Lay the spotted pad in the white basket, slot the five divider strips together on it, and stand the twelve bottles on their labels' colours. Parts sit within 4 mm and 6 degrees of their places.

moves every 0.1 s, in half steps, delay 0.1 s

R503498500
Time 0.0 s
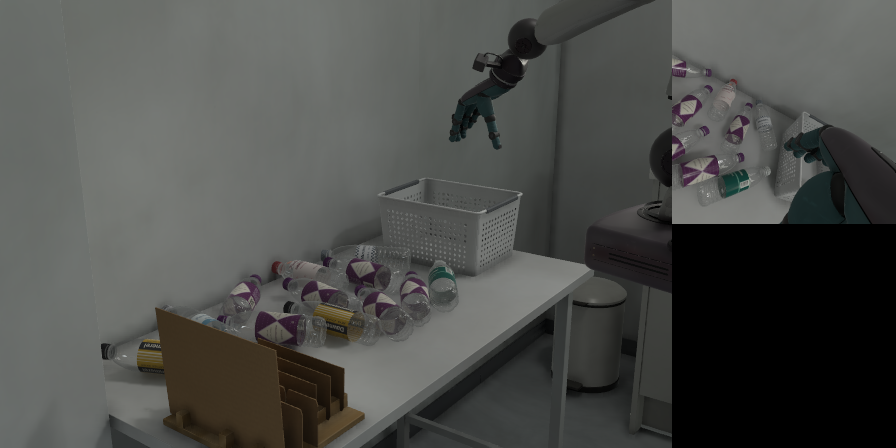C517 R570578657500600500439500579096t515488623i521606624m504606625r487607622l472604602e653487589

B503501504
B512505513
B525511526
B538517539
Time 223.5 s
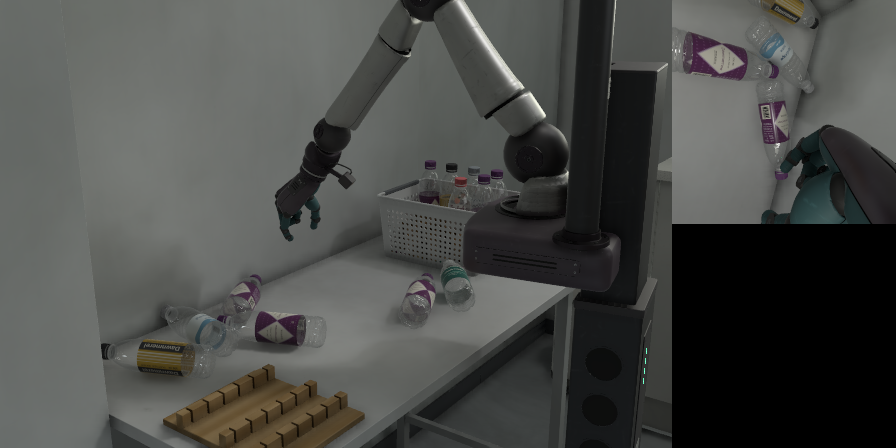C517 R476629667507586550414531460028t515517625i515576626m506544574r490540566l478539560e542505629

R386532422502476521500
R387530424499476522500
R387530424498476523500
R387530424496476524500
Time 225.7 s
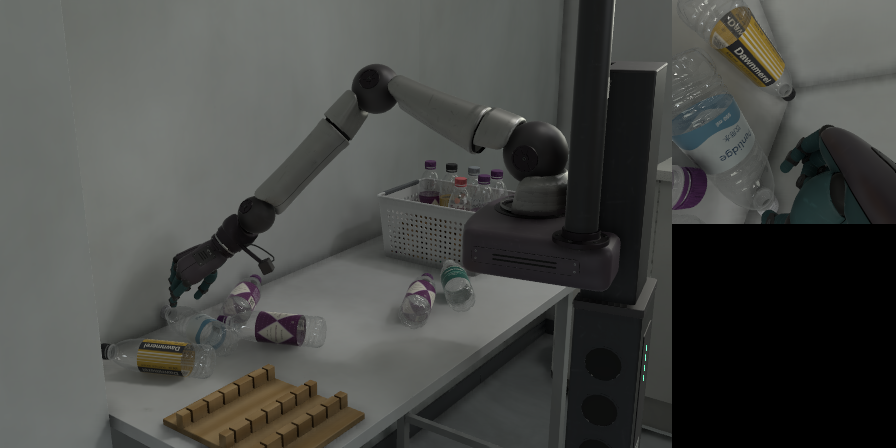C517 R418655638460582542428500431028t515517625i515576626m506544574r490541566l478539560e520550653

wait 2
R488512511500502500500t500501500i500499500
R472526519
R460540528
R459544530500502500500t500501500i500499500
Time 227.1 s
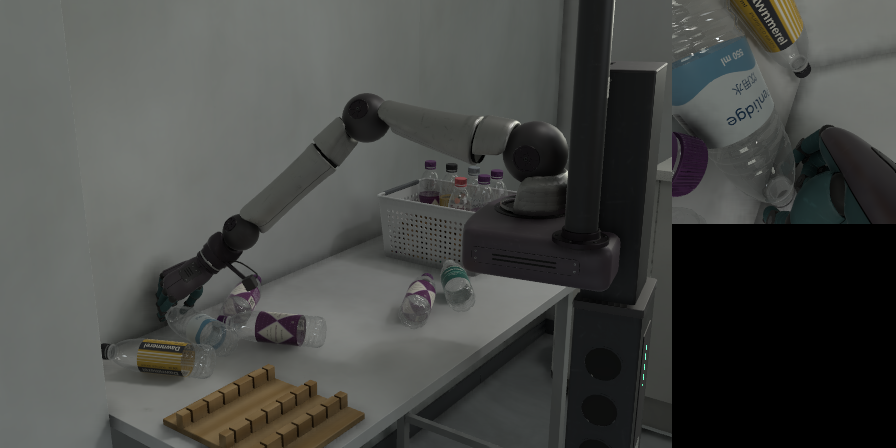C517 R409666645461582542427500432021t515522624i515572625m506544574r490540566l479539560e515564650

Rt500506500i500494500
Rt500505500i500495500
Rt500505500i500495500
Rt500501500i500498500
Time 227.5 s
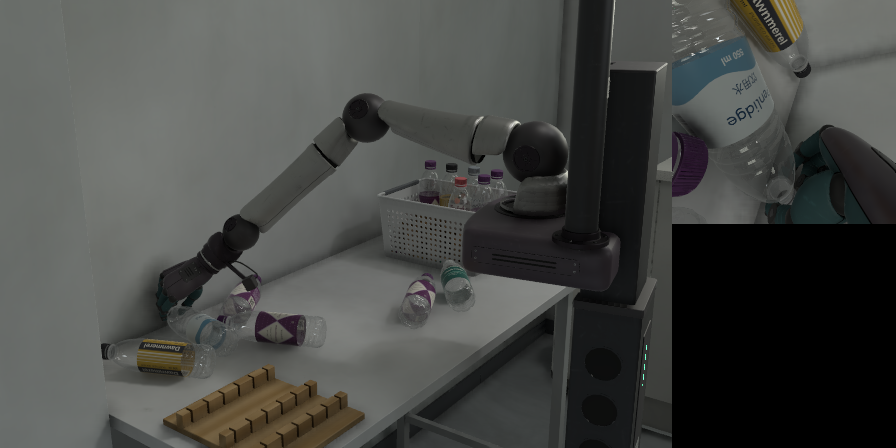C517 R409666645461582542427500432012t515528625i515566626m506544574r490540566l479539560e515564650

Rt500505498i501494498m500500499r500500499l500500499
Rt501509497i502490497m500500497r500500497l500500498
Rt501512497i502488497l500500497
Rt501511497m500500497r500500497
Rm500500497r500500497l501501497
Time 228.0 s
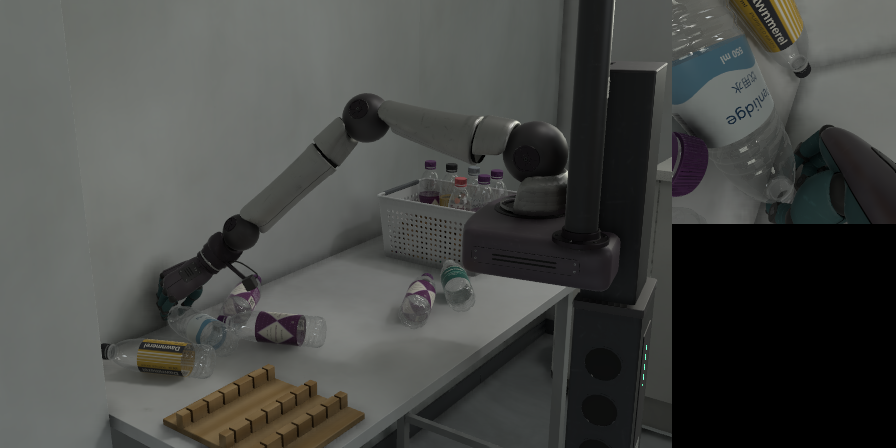C517 R409666645461582542427500432010t515529624i516564625m506544572r490540564l479539558e515564650

Rm500500497r500500497
Rm500500497r500500497l501501498
Rm500500497r500500497l500500498
hold
Rm500500497r500501497l500500498
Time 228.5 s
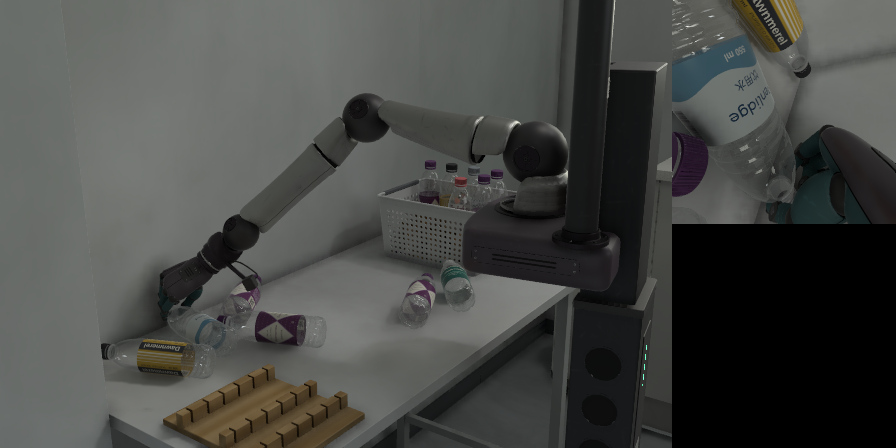C517 R409666645461582542427500432009t515530624i516564626m507544567r491540559l479540554e515564650

R507482497498500499500t501507498i501492497m500500497
R512452489497500498500t500505499i500494498l500501499
R521420481493500495500t500504499i500496499m500501499r499502500
R528396471489500492500t500503499i500497499m500500502r499501501l500501501
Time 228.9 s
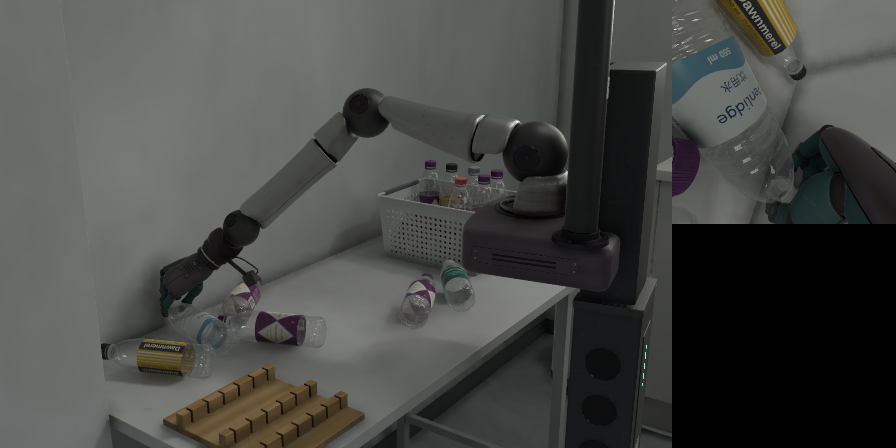C517 R410662644462583541427500432010t515529624i515564625m507544564r491541557l479540552e515561650

R537386465483502486500t500502500i500498500m500500503r499500502l500500502
R543384457478500480500m500500504r500499503l500499503
R548388453472500473500m500500504r500499503e521386432
R550390450469500471500t500502499i500498499r500500503l501499502e523400433
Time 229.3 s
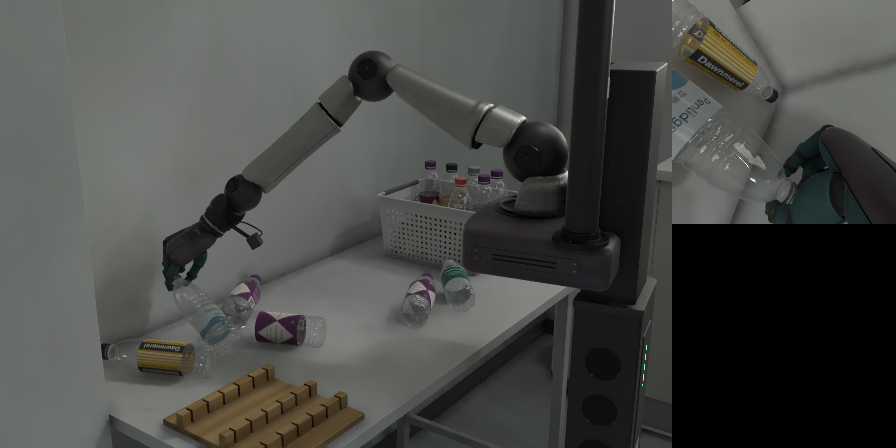C517 R416644637468589533427500432011t515529624i515565626m507544567r490541560l478540554e518543645

R548388453467500470500m500500503r500500502l501500502e525414440
R541382458469500471500t500501500r500500502e528428453
R537378465472500470500
R531376470472500473500l500500501
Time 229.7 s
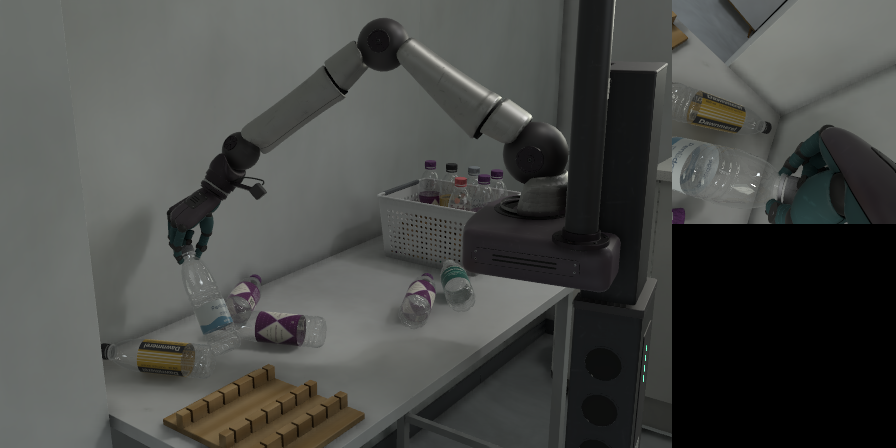C517 R424626629484597517427499432011t515528624i515565625m507544570r490541563l479540557e522527636

R528382473476500476500i500499500m500500501
R525394478478500480500
R519420484484500484500r500500501
R513454492
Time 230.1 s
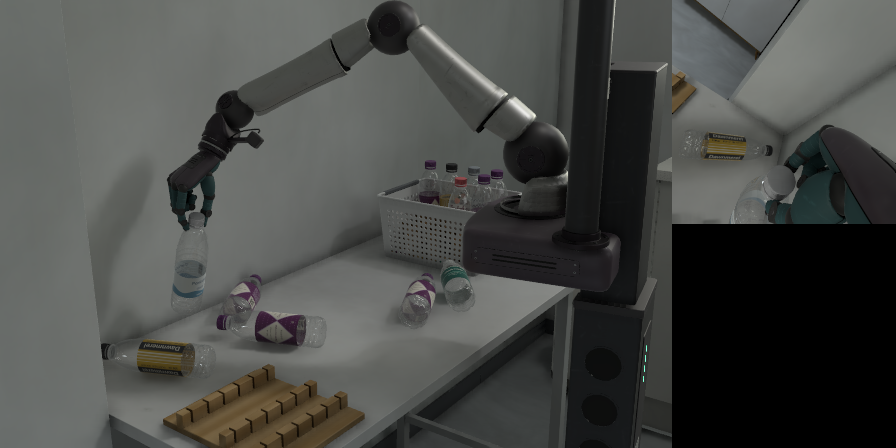C517 R428608624497600503427500432011t515528625i515565625m507544571r490541563l478540557e527519631

R507480497
hold
R502498501498500499500
hold
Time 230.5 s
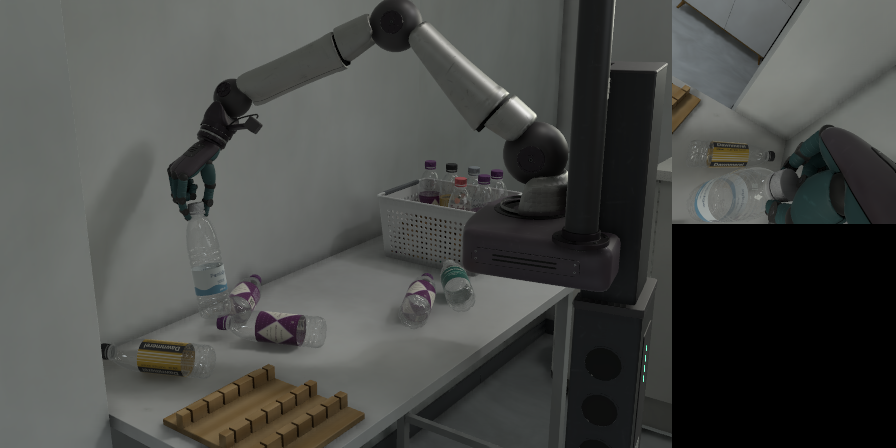C517 R429604623500600501427500432011t515529625i515565625m507544571r490541564l479540557e528518631

hold
hold
R524488522500506500500t500503499i500497500
R545478544500512500500t501504499i501496499m499500499r500500499
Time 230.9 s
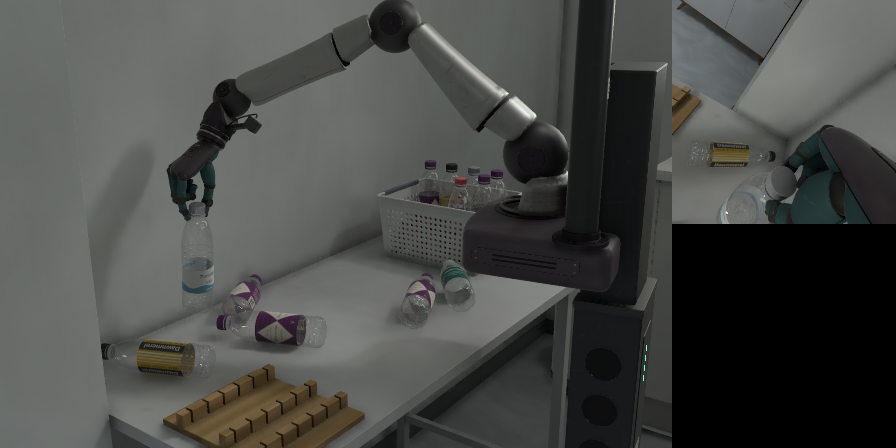C517 R429604623500600500427500432011t515529625i515565625m507544571r490541564l479540557e527518631

R572466572500518503500i501495499r500500498l500500499
R586460587500520503500t500504499m500500498l500500498
R595458594500522500500m500500498r500500498
R597458595500524500500
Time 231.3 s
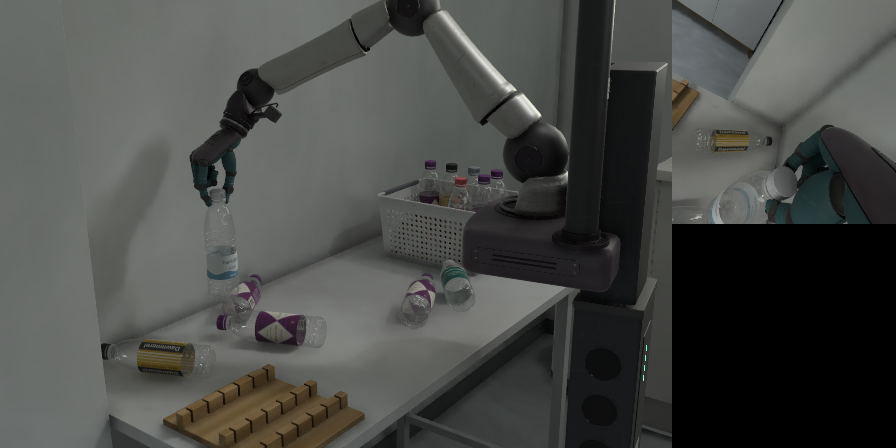C517 R440599634499600500420500440010t516529624i515564625m506544570r490541562l478540556e536511634

R596458597500524500500
R596458597500524500500e573456497
R596456597500524500500
R596456597500524500500
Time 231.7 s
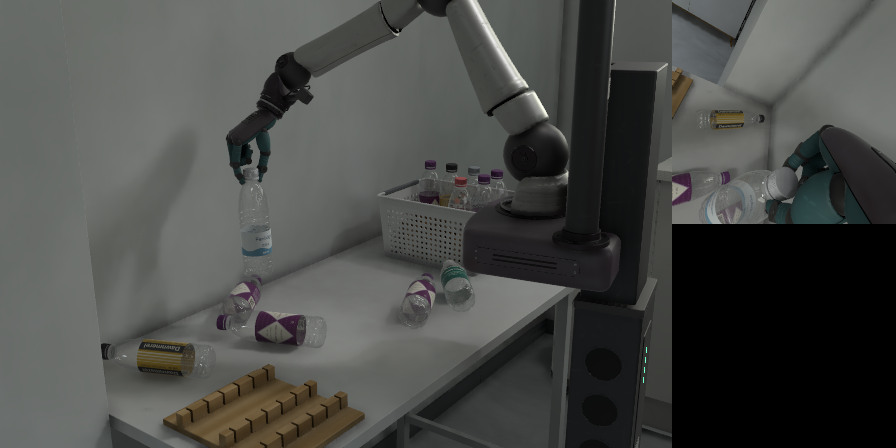C517 R456592650499600500413499451010t515530624i515564625m506544569r490541561l478540556e550502635

R596456597500526500500
R598458598500524500500
R596458597500524500500
R596458597500524500500
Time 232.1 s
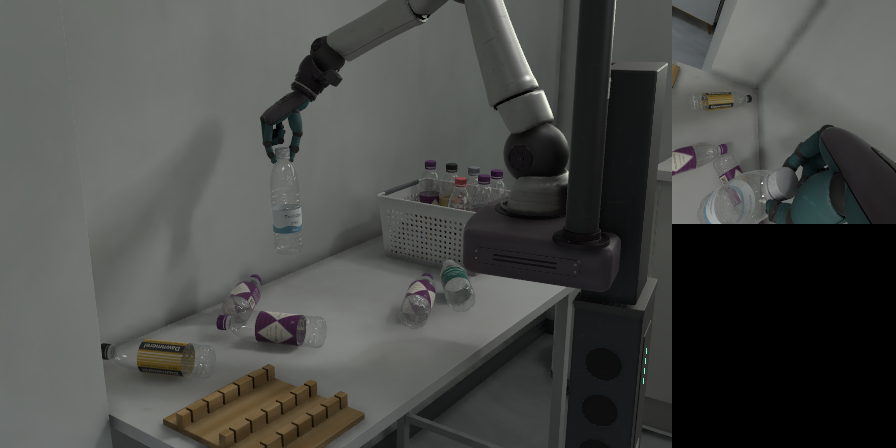C517 R471585666499600500407499464010t515530624i515564625m506544569r490541561l478540556e561497634

R596456597500524500500
R597456595500524500500
R597458595500524500500
R597458595500524500500
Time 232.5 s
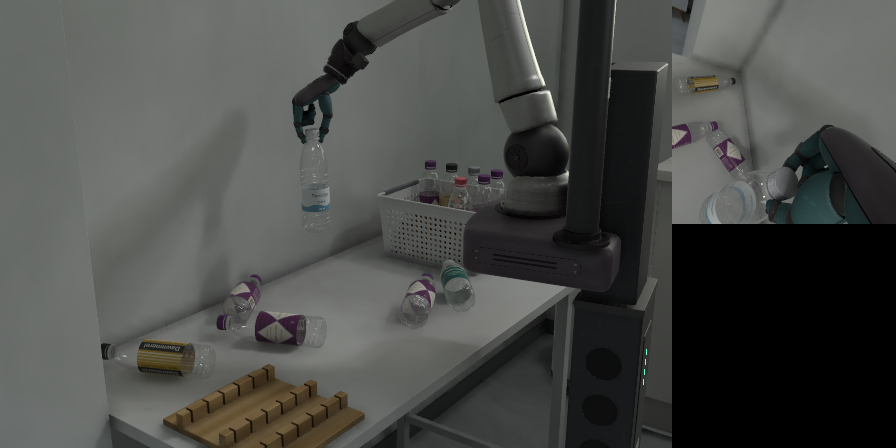C517 R487578682498600500403499478010t515530624i515564625m506544569r490541561l478540556e569494632

R596458597500526500500
R596456597500526500500
R596456597500526500500
R596456597500524500500
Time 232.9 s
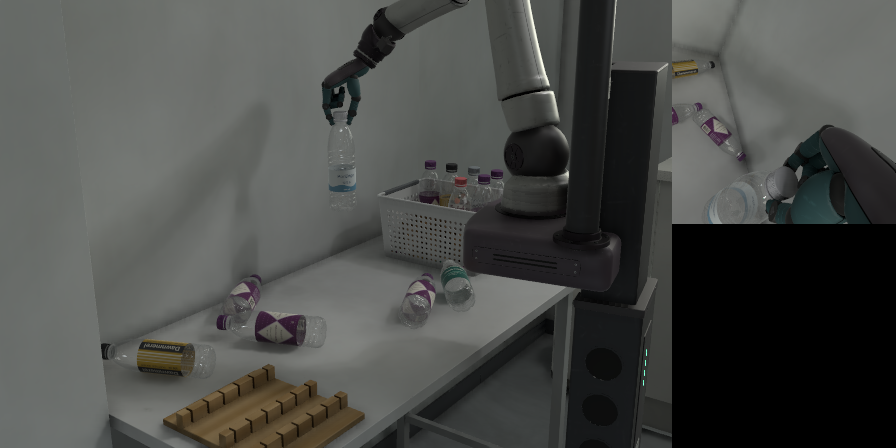C517 R503571698498600500400498492010t515530624i515564625m506544569r490541561l478540556e574493632

R596458597500524500500
R595458594500524500500
R597462595500524500500
R597464595500524500500
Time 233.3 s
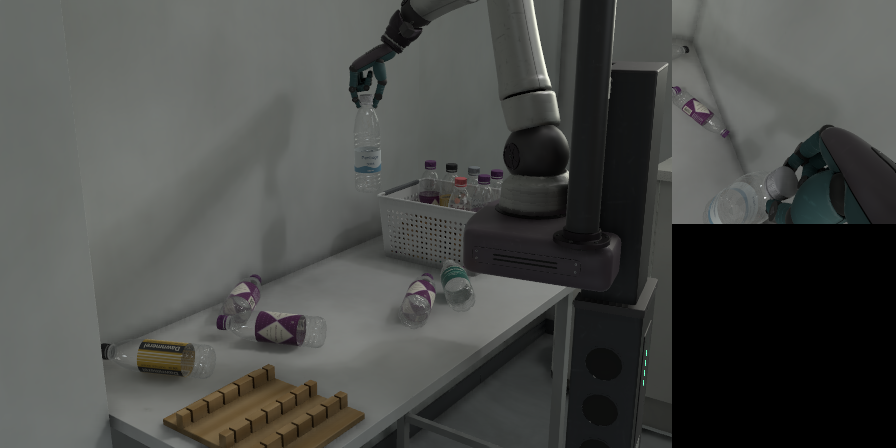C517 R518564715498600500400498506010t515530624i515564625m506544569r490541561l478540556e577493635

R598472598500524500500
R599482599500524500500
R599490599500526500500
R602496598500526500500e507530559
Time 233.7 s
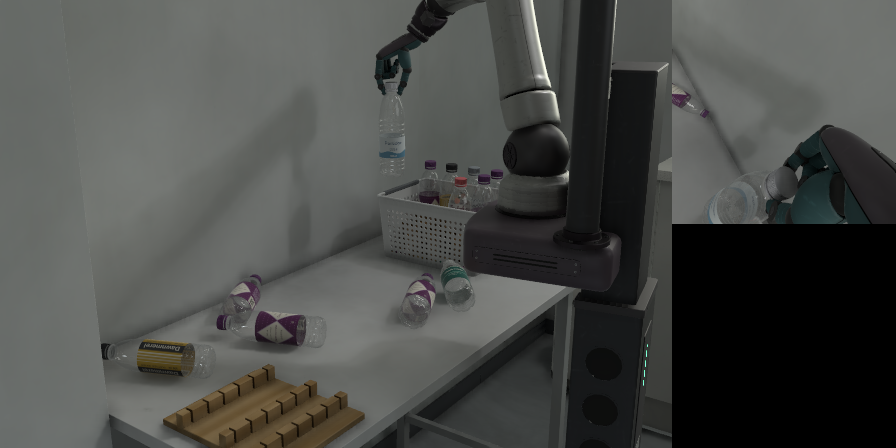C517 R534560731498600500402498520010t515530624i515564625m506544569r490541561l478540556e579496642

R601500600500526500500
R599502599500524500500
R599502599502524501500
R597502595502524501500
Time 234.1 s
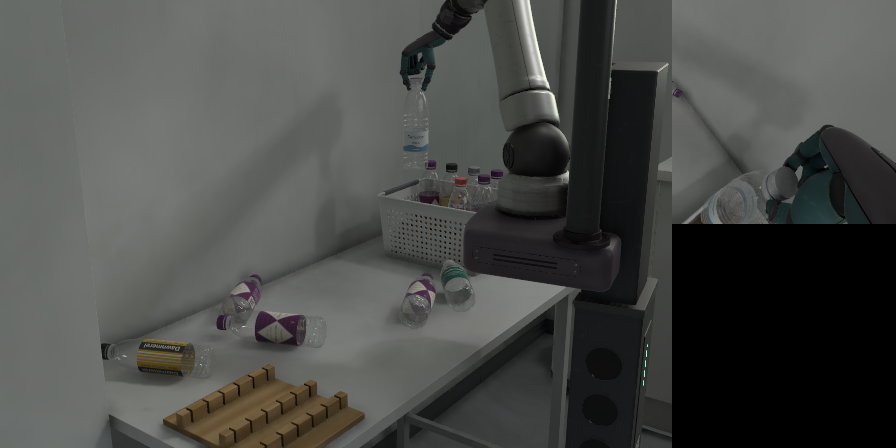C517 R551560748498600500406498534010t515530624i515564625m506544569r490541561l478540556e580501653

R588500584502522501500
R571500567500518500500
R545500541
hold
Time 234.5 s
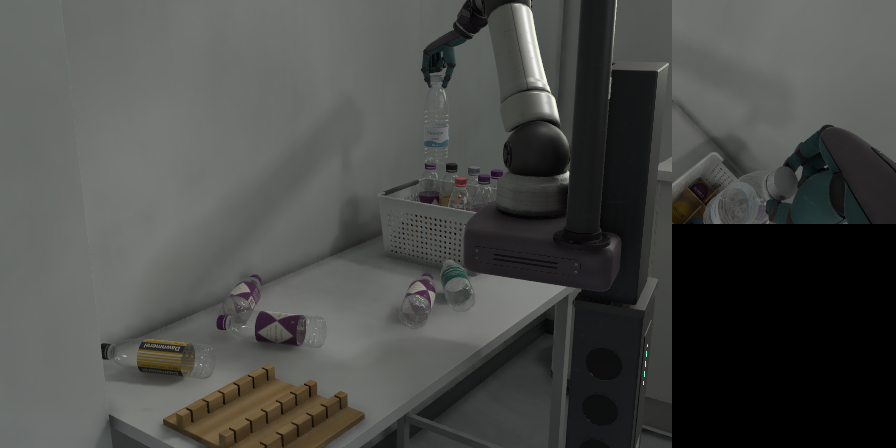C517 R564560762498600501411498545010t515530624i515564625m506544569r490541561l478540556e585509664

R506498502
hold
hold
hold
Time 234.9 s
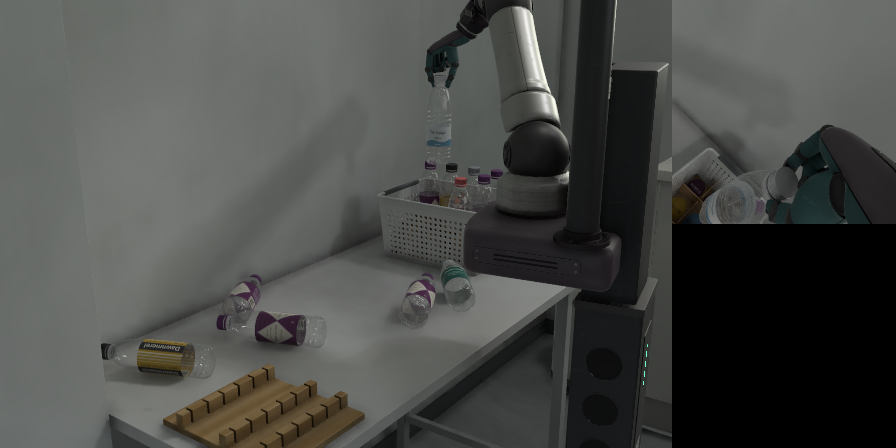C517 R566560764498600501411498546010t515530624i515564625m506544569r490541561l478540556e586511666

hold
hold
R500498493
hold
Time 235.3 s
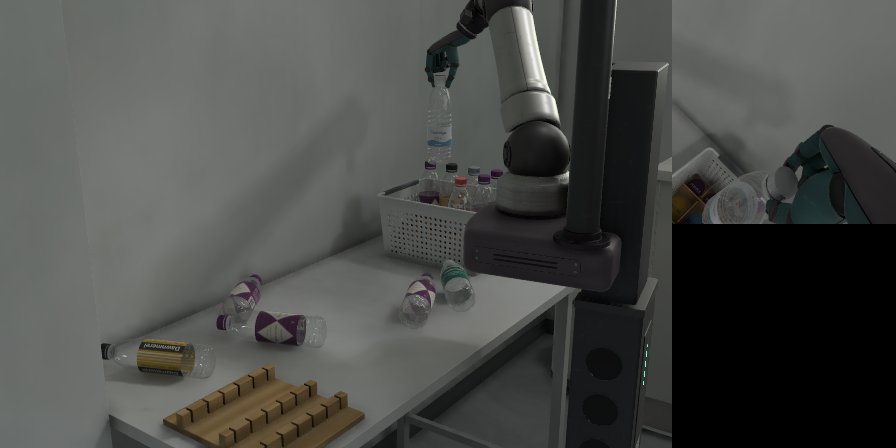C517 R566561764498600501411498546010t515530624i515564625m506544569r490541561l478540556e586511666

Rt501504499m500500499r500500499
hold
hold
R499524494
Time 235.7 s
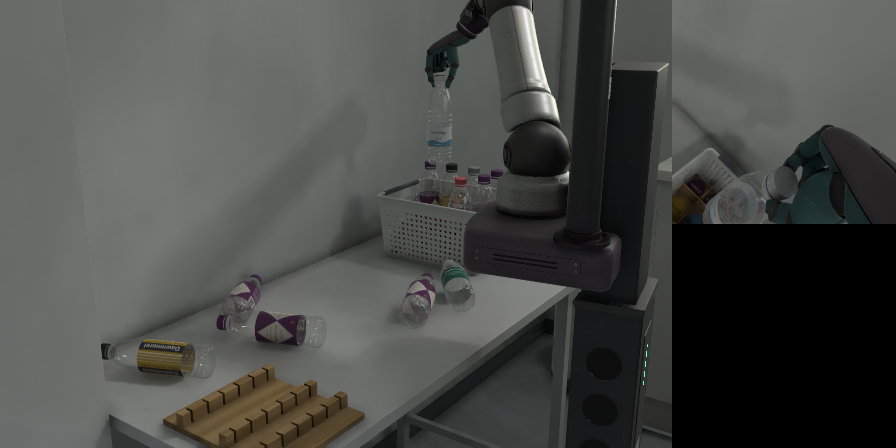C517 R566561763498600501411498546009t516530624i515564625m506544568r490541561l478540555e586511666

R497554493
R496590492499500502500
R497610493
R501624496
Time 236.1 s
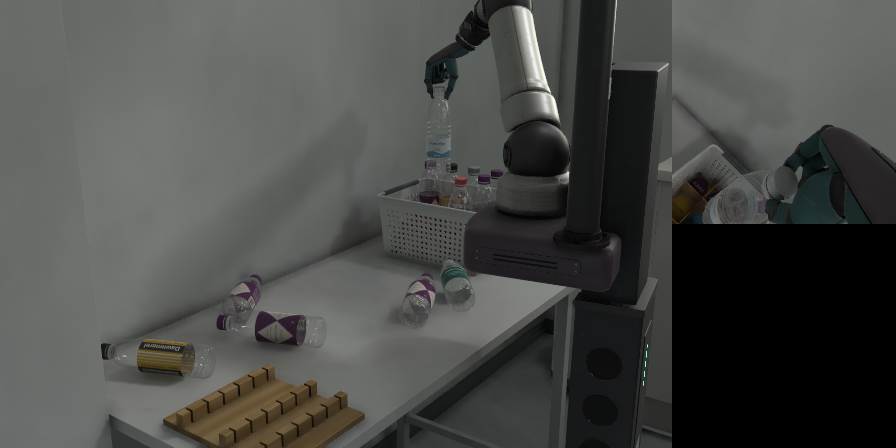C517 R565570763497600500411497546009t516530624i515564625m506544568r490541561l478540555e586511666

R502626497
R502620497e496524524
R501608496
R501592496
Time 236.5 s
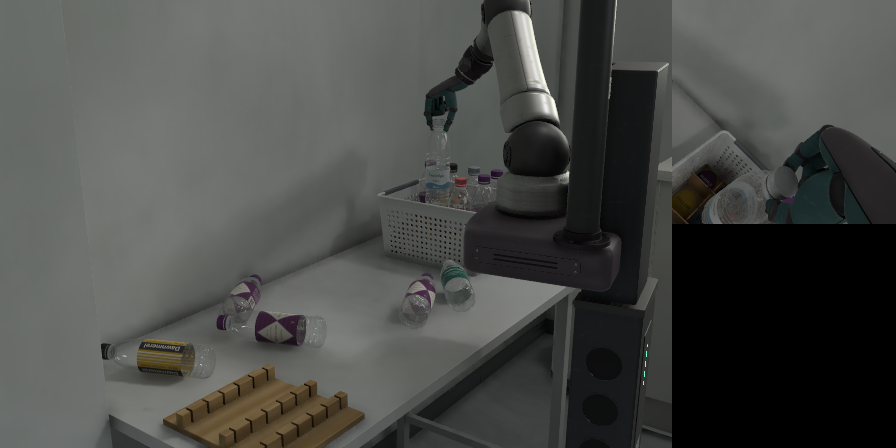C517 R565591763497600500411497546009t516530624i515564625m506544568r490541561l478540555e586514669

R501582496
R502582497
R502586497
R501588498
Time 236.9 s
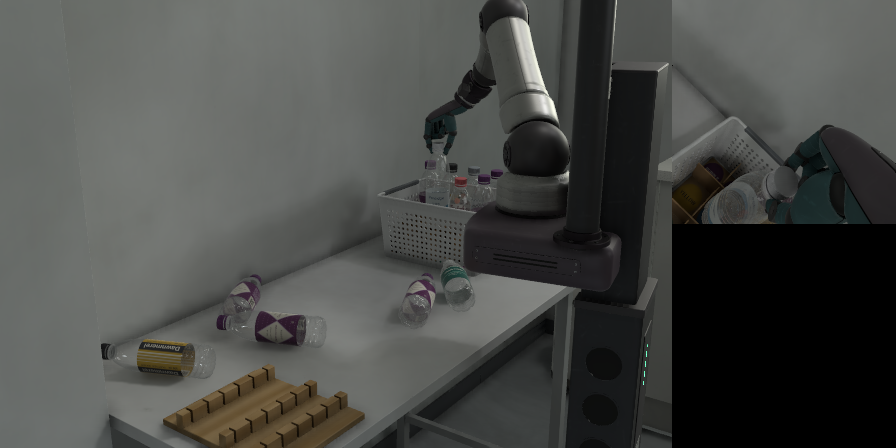C517 R565606763497600500411497546009t516530624i515564625m506544568r490541561l478540555e586518673

R500582497
R501566496
R501546496t500503499i500497499
R500524497t500501500i500499500
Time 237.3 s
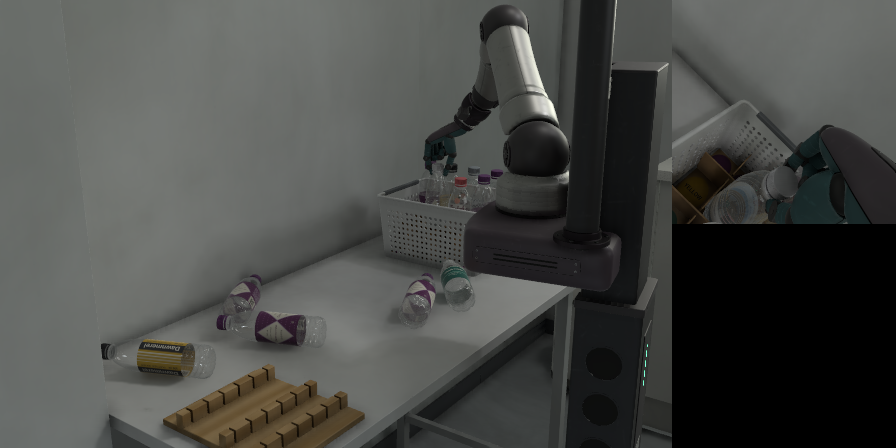C517 R565619763497600500411497546010t516530624i515564625m506544568r490541561l478540555e587523677

Rt500499500i500501500
R501502498t500497500i500503500
Rt500495500i500505500
Rt500490500i500510500m500500502r500500502l500500502
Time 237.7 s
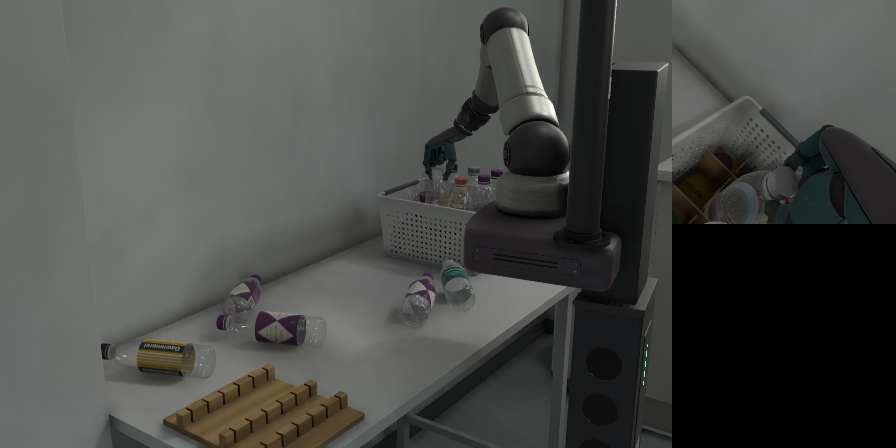C517 R565621763497600500411497546013t516527624i515566625m506544568r490541561l478540555e587525678

Rt500492500i500507500m500499503r500499503l501499502
Rm500500505l501499503
Rm500500504r500500502l500500502
Rr500500502l500500502
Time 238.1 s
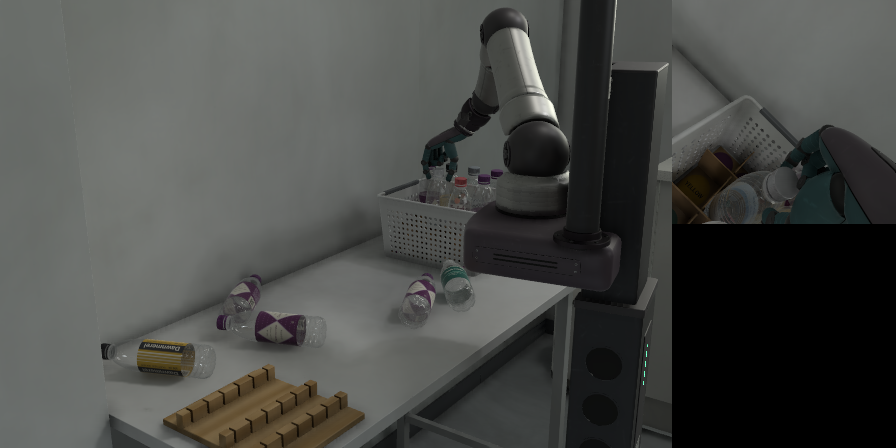C517 R565621763497600500411497546025t515519624i515574625m506543572r490540563l479539558e587525678

Rr500500502
Rm500500501
Rr500500501
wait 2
R501466496t500499500i500502500
R494436491500500497500
R468422473498496489500
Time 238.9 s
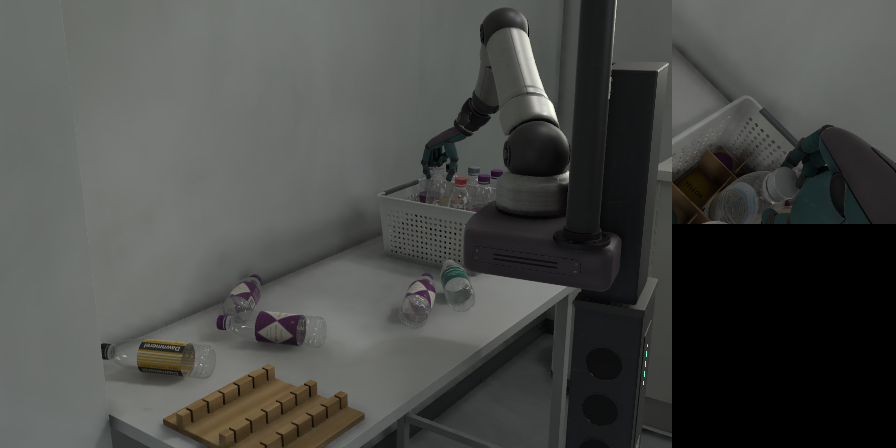C517 R565621763497600500411497546026t515519624i515575625m506543574r490540566l478539560e587524678

R434432449497494480500
R404458428494490474500
R390478416495488469500e404454438
R383494408496488468500
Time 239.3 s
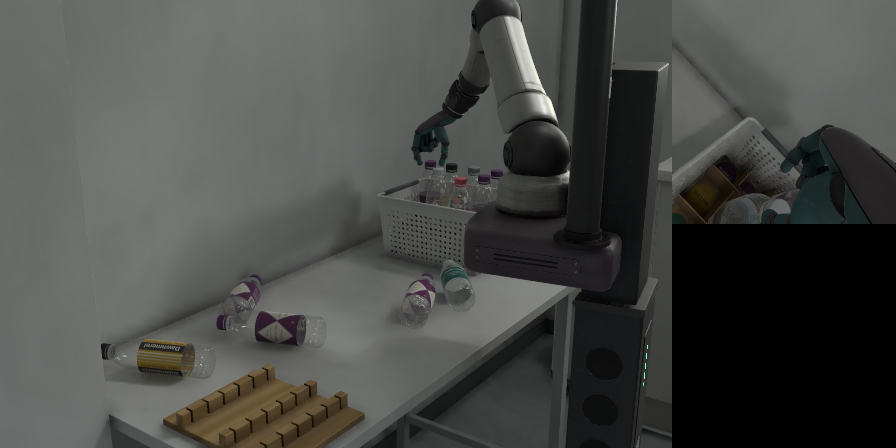C517 R557610756506600499410506543027t515518624i515576625m506543574r490540566l478539560e580516670

R382498407500486468500
R383500406503486471500
R386504405505484472500
R386512405508484474500
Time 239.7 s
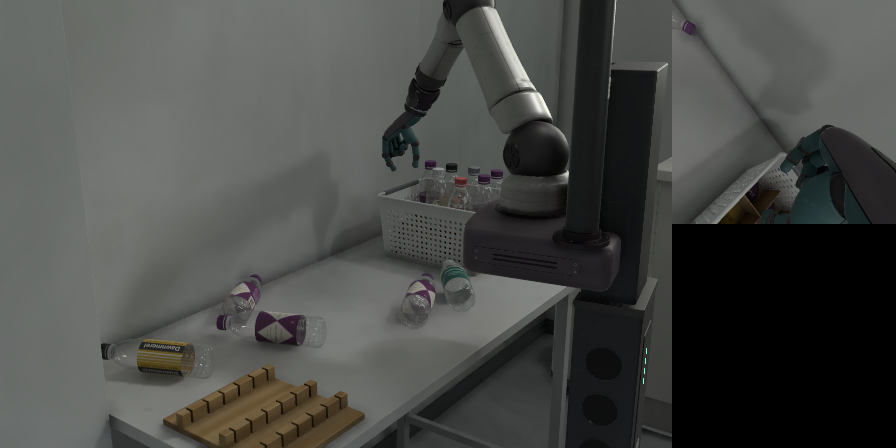C517 R538609742524597499410522536027t515518624i515576625m506543574r490540566l478539560e564510659

R385522407511484478500
R386532408514484483500
R391540409518484485500
R392544410520484489500
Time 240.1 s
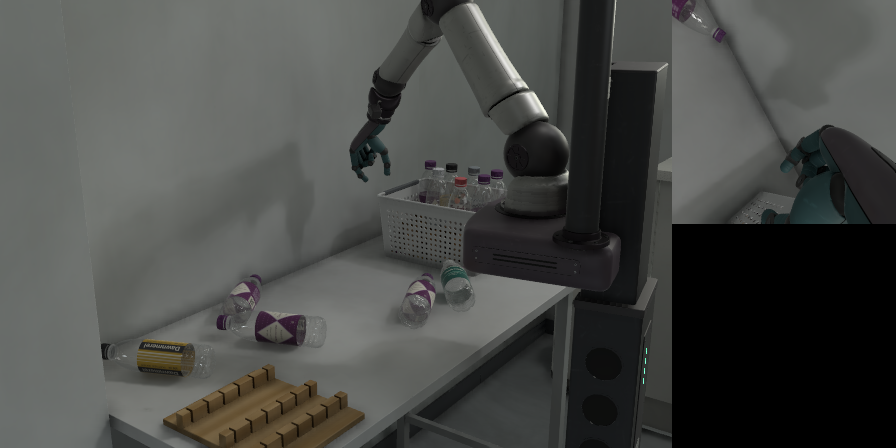C517 R519612727536593506410533530027t515518624i515576625m506543574r490540566l478539560e552507648

R393546408520484492500e428514432
R393546408520484497500e428518432
R395548409521484498500
R395546409522484503500
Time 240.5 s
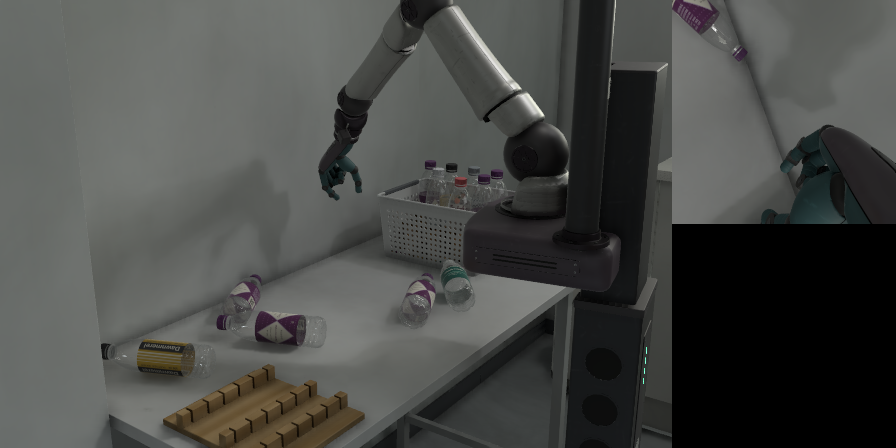C517 R501620712540589520410535525027t515518624i515576625m506543574r490540566l478539560e541509637

R397548410523484506500
R397548410522484511500
R398548412522484513500
R397548410523486516500
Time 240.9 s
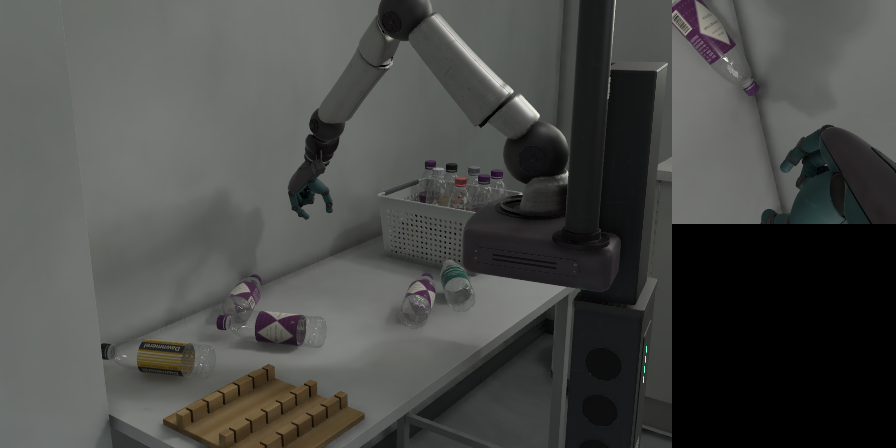C517 R484628698536587535407530521027t515518624i515576625m506543574r490540566l478539560e530513626

R398548412521486519500
R399548410520488524500
R402550417518488527500
R408564428518488527500
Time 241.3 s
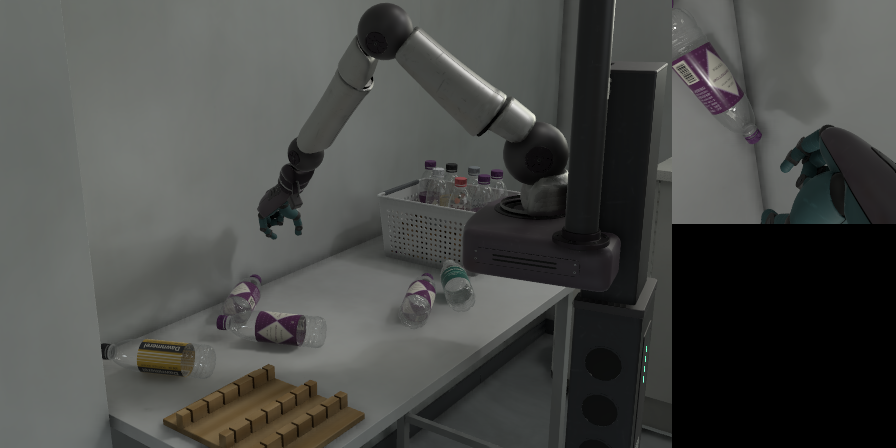C517 R466636684524585548403518517027t515518624i515576625m506543574r490540566l478539560e521521613

R420580451516490526500
R447586482511492520500
R473580508
R493552517
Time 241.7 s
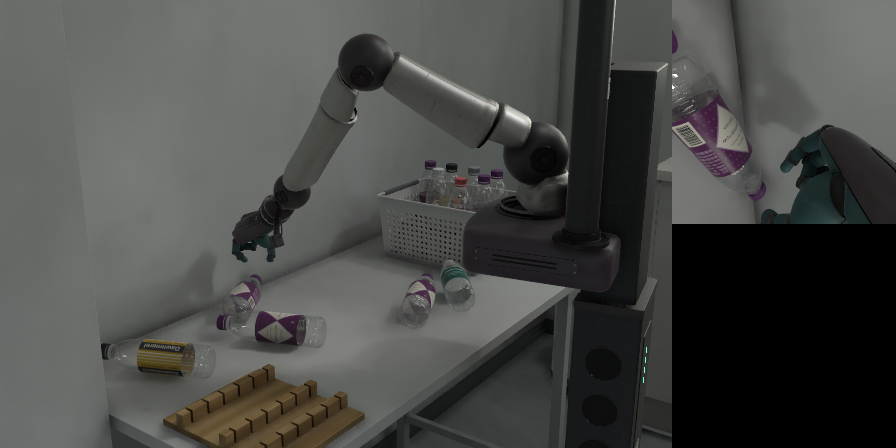C517 R451648675509582556401503512027t515518624i515576625m506543574r490540566l478539560e512534605

R501526513
hold
hold
hold
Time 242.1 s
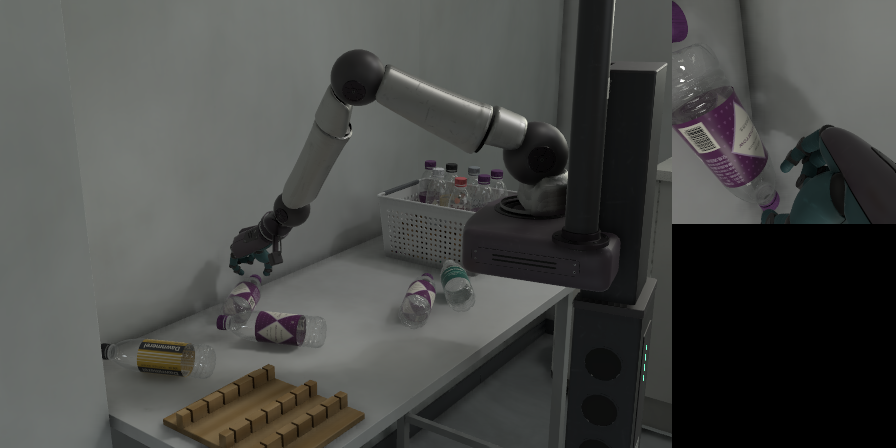C517 R449655677507582557401500511027t515518624i515576625m506543574r490540566l478539560e509539609

hold
hold
R504498505
hold
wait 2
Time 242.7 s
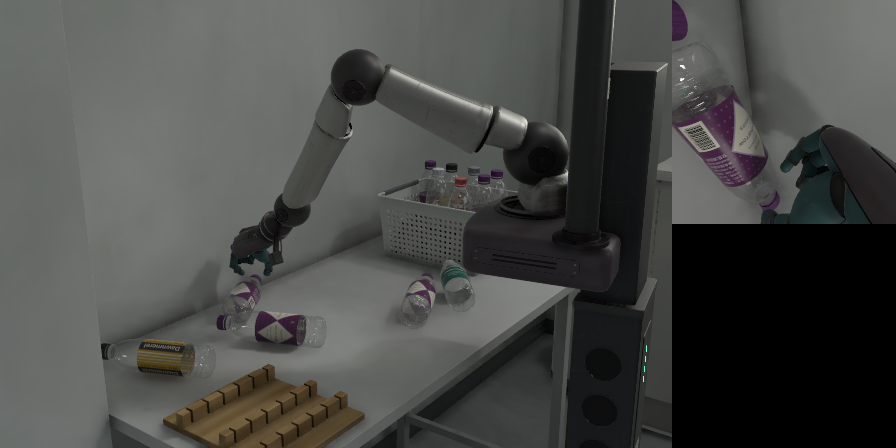C517 R450655677507582557401500511027t515518624i515576625m506543574r490540566l478539560e509539609

R495512518i500499500
R488526535500502500500
R486540548
R489544551
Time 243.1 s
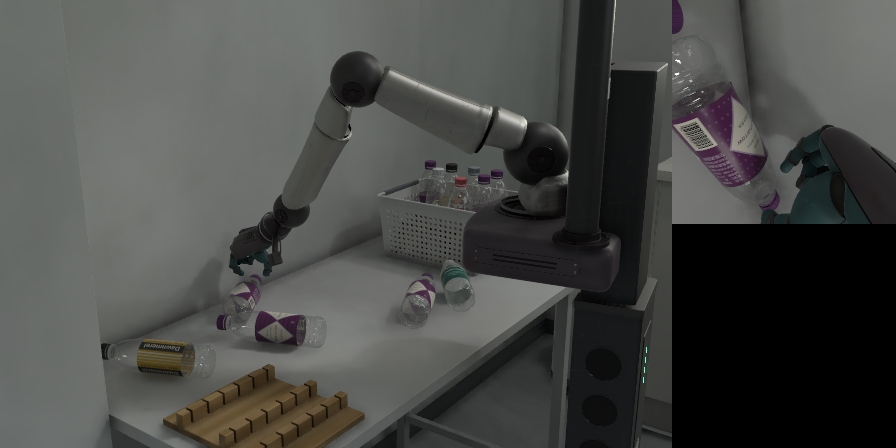C517 R449656679507582557401500511027t515518624i515576625m506543574r490540566l478539560e509541611

R496544544t500505500i500496500m500500499r500500499
R502540536t500503500i500498500m500501500r500500501
R504528522t500504500i500496500m500500499r500501500
R502514511t499500500i499500500m500500501r500500501
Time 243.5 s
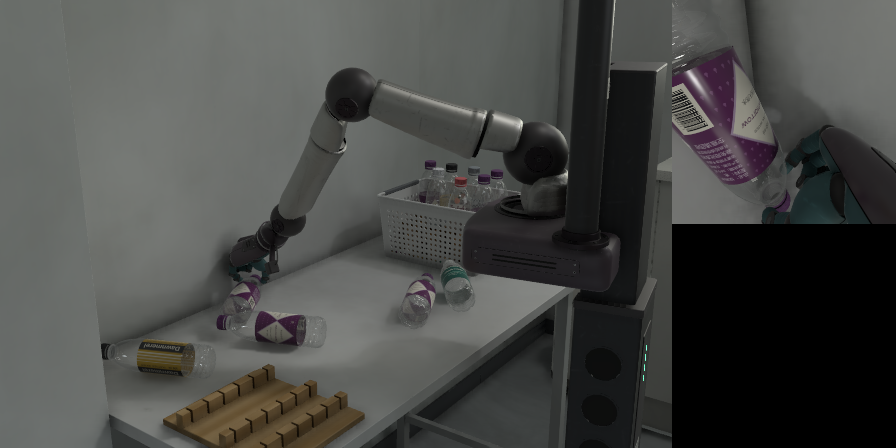C517 R447664687507582557401501512023t515521624i516573625m506543574r490540566l478539560e507548618

hold
Rt500504500i500496500
Ri500495500
Ri500495500
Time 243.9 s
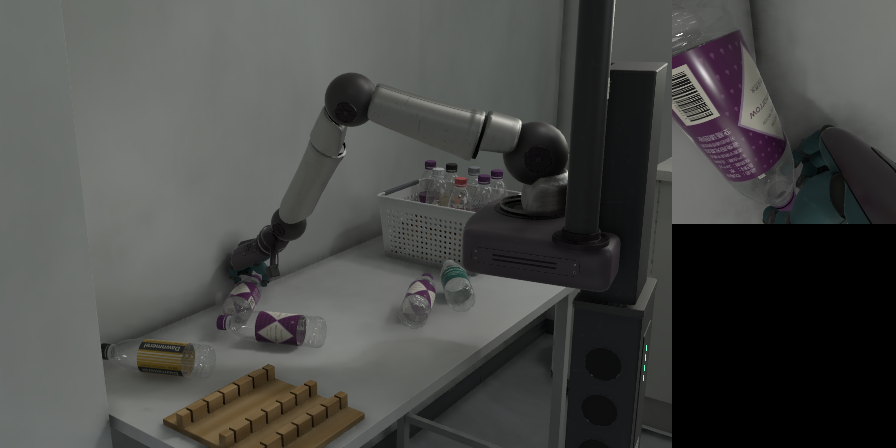C517 R447666688507582557401501512021t515521624i515572625m506543574r490540566l478539560e506550619

Rt500504500i500495500
Ri500495500
Rt500504500i500495500
Rt499504500i500495500
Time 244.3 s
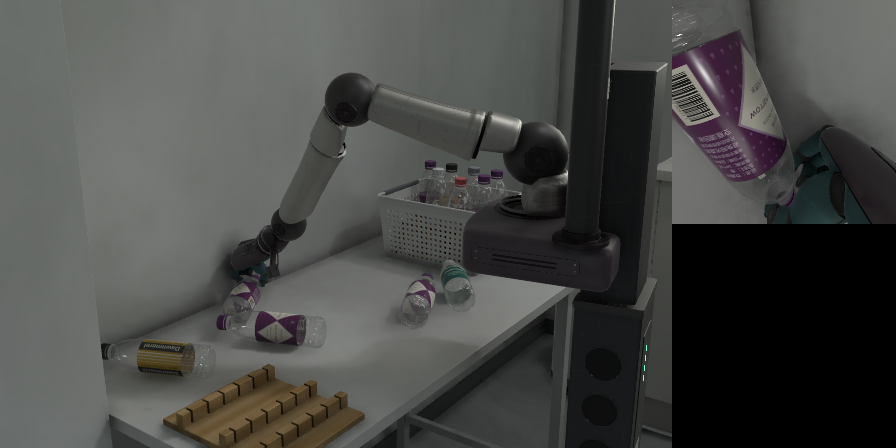C517 R447666688507582557401501512013t515527624i515566625m506543574r490540566l478539560e506550619

Rt500502499i500497499
Rt500506499i501493498m500500498r500500498l501501499
Rt501510497i502489496m500500497r500500497l501500497
Rt501511497
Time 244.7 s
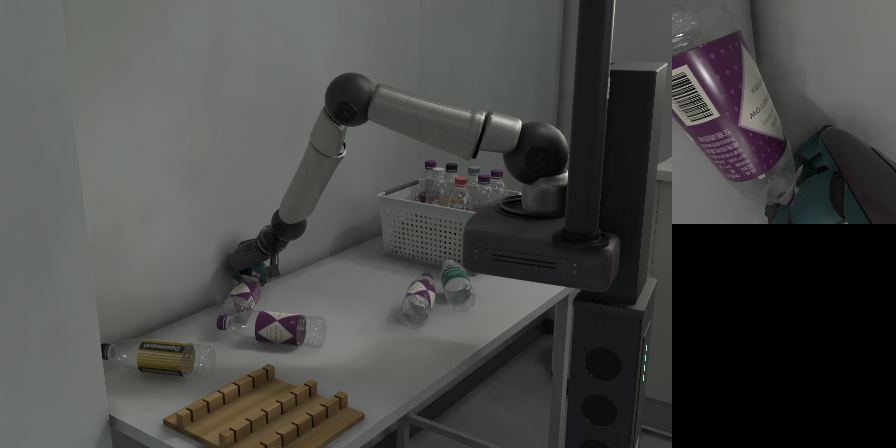C517 R447666688507582557401501512011t515527624i515564625m506543574r490540566l479539559e506550619

Rt501512497i501489497m500500497r500500497l501500497
Rm500500497r500500497l501500497
Rm500500497r500500497
Rm500500497r500500497l500500498
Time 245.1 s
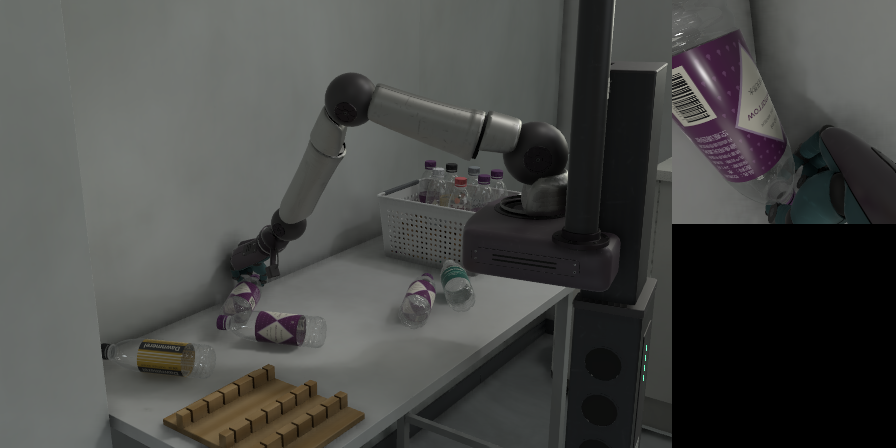C517 R447666688507582557401501512010t515528624i515563625m506544570r490540562l479539556e506550619

hold
Ri502489497m500500497r500501497l500501498
R503482495499500502500t501508498i501492498m500500497
R500454486496500502500t501506499i501494499m500500497
R500420473492500501500t501505499i501496499m500501499r499502499l500501500
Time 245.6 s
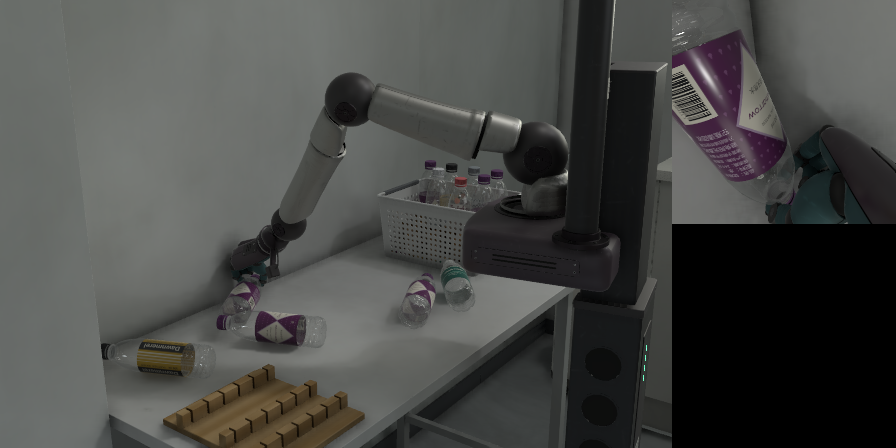C517 R447665688507582557401501512010t515528624i515563625m507544566r491540558l479540553e506550619

R498398462486500502500t500504499m500500501r499501501l500501501
R497386452479500502500t500503499i500497499m500500502r499501502l500500502
R496386443471500504500i500497499m500499503r500500503
R494388435463500504500t500503500m500500503l500499502
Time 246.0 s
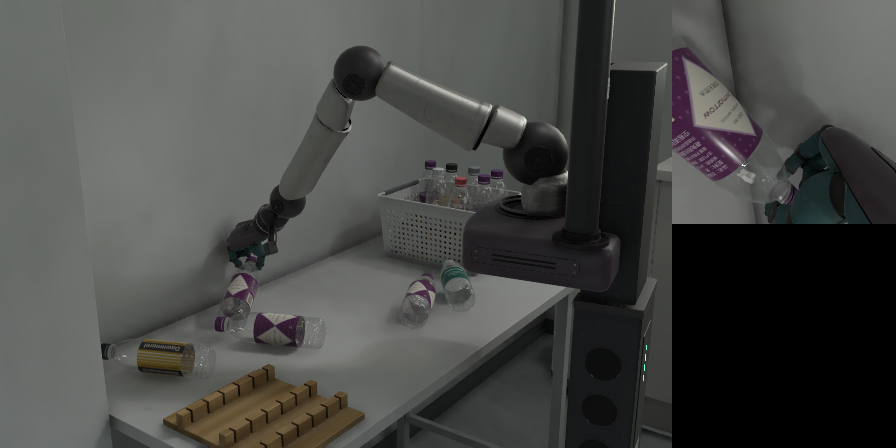C517 R446651682506586551401500512011t515527624i516564626m507544566r490542559l479541553e512536619

R494390432458500505500t500502500i500498500m500500503r500499502l500499502
R493386437455500505500m500500503r500499502
R496382443458500505500r500499502l501500502e577426537
R496378453461500504500r500500502e572436526
